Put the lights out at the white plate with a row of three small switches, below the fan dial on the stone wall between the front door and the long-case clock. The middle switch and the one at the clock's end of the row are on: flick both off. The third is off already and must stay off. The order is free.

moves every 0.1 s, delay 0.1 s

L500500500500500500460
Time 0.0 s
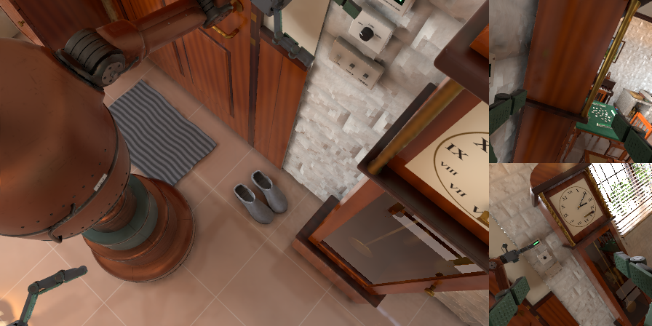C572 R447678244589507546542529414138e327731195 L547670367574516434434494425138e480738441

L500503500500498501460
L500507499501495503460
L500514498502491506460
L500520497503486509460
L500525497504483511460
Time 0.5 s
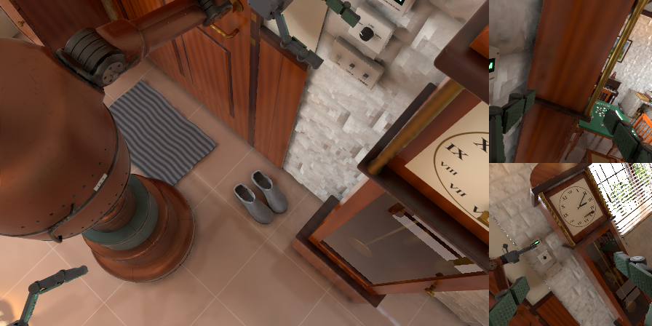C572 R448678244589507546542529414138e327731195 L547674367578521441441492420108e479736443

L501529497504480512460
L501530498504479511460
L502532499504478511460
L503532499504478510460
L503533500504477510462
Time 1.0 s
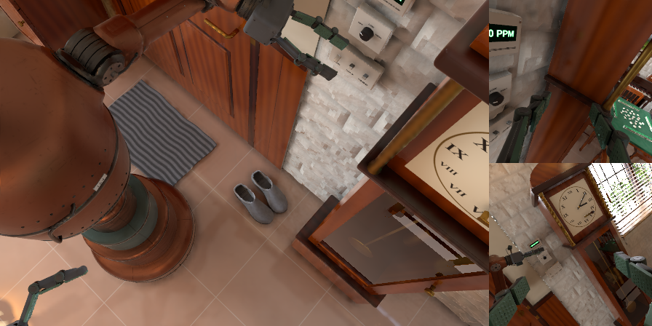C572 R448678244589507545542529414138e327731195 L548686366587536466468489406062e480725447

L504533500504477509500
L504534501504476508500
L505534502504476506500
L505534503504476505500
L506534503504476504500e511432488
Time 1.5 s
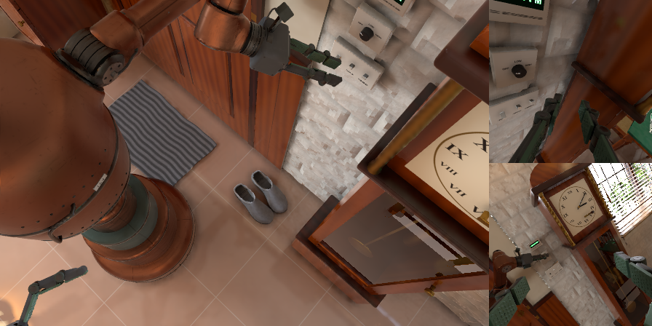C572 R448678244589507545542529414138e327731195 L550700366589546498501493400033e485707445

L507534503504476503500e506409483
L507532504504478502500e497388475
L506528507503480501500e488379464
L505524508502482500500e486388450
L506523508502481499500
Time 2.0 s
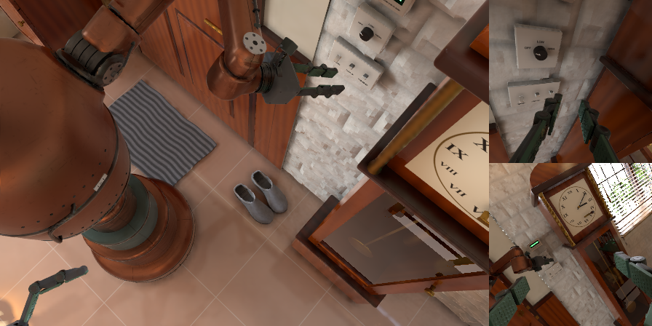C572 R448678244589507545542529414138e327731195 L553712368584547527531498405033e484664434

L508527507503480499500
L510531505503478498500
L511534505504478496500e522481421
L511534505504478495500e527501431
L510532507504480495500e529517445
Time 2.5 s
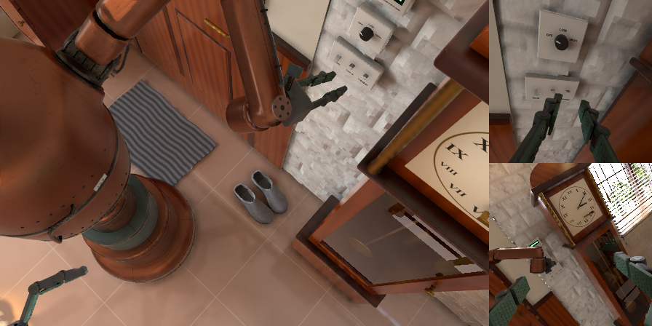C572 R448678244589507545542529414138e327731194 L557724370574541554559501419033e488645402

L508527507504483495500e525520456
L507522506503486496500
L505516504502490496500
hold
hold
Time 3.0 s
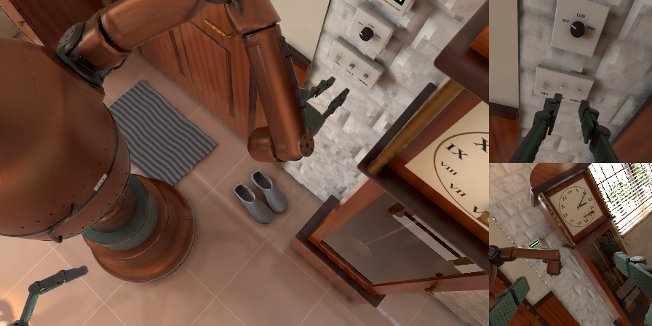C572 R448678244589507545542529414138e327731195 L560733372564534569573500432033e495651387

L499500501500500500500
hold
hold
L510500510
L521501520
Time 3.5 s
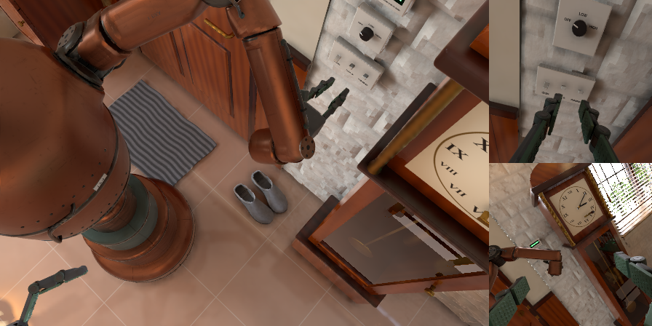C572 R447678244589507546542529414138e327731195 L560733373564534569573500432033e495652387

L531501531
L536502536
L534503534
L528504529500500500500
L519506519
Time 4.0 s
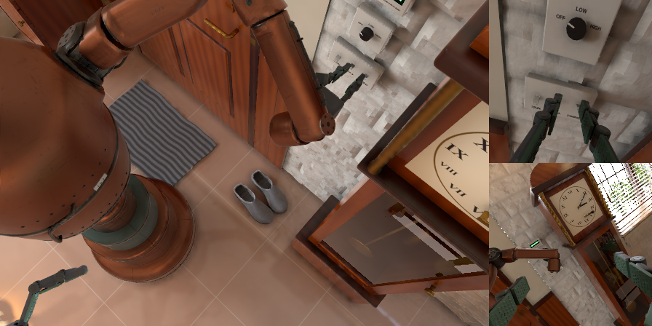C572 R448678244589507546542529414138e327731195 L573734385564534569574500432033e496654395

L511508512e503508506
L505512506
L502514503
L500513501
L499512499
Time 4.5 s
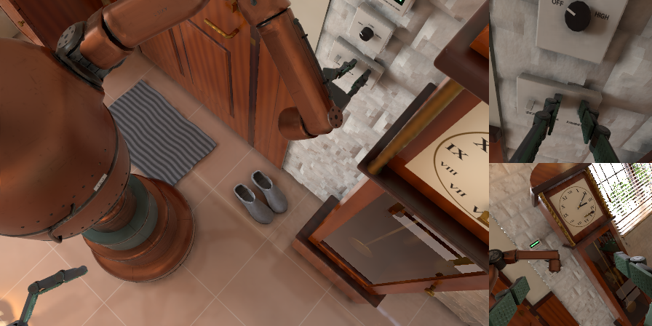C572 R447678244589507546542529414138e327731195 L576738388564534569574500432033e497656395

L497512497
L493509493500500500540
L484506483499500501540
L475502474499500501540
L467493464499500501540
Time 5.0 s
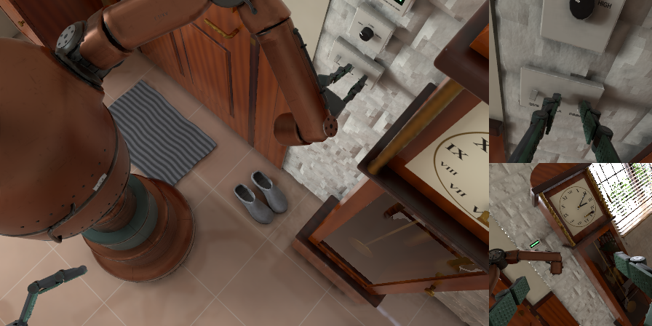C572 R448678244589507546542529414138e327731195 L572741384564534569574500432047e498657391

L461486457500500500540
L460483457500500500540e497491480
L464484461500500500540e499497485
L474487471500499500540e501501493
L483491481500499500540e502502495
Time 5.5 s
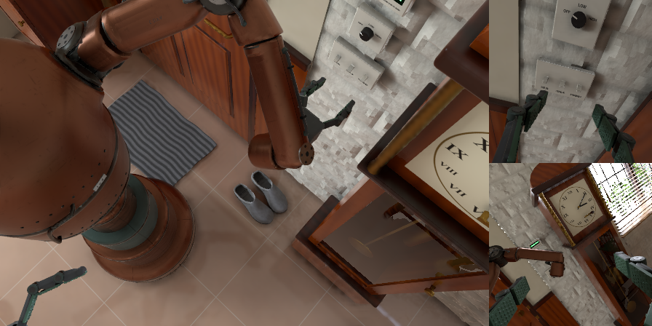C572 R447678244589507546542529414138e327731195 L558735368564534569573500432091e497654384

L490495490500499500540e501502497
L495497495500500500538
hold
L499499499
hold
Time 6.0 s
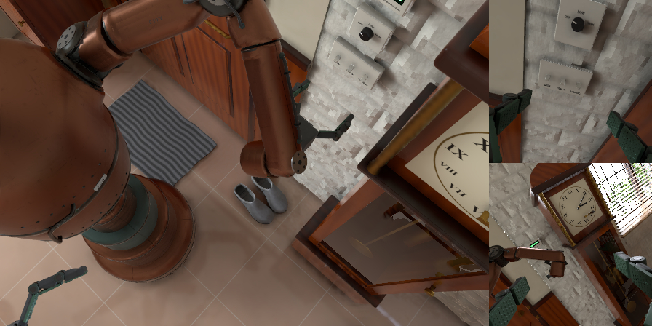C572 R447678244589507546542529414138e327731194 L555734366564534569573500432135e497654384

L500500501
hold
hold
hold
hold
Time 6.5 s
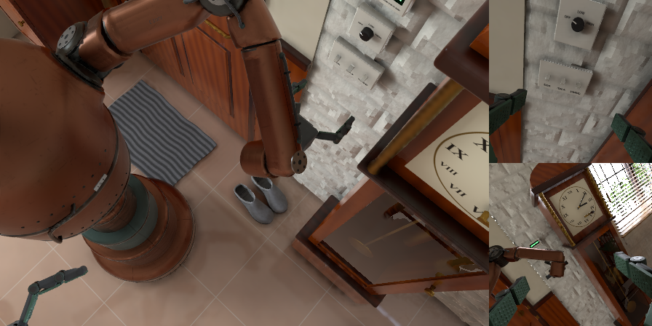C572 R447678244589507546542529414138e327731194 L555734366564534569573500432138e497654384

hold
hold
hold
hold
hold
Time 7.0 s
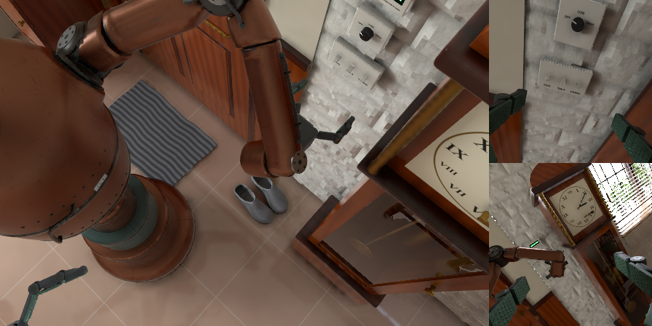C572 R448678244589507546542529414138e327731194 L555734366564534569573500432138e497654384

done
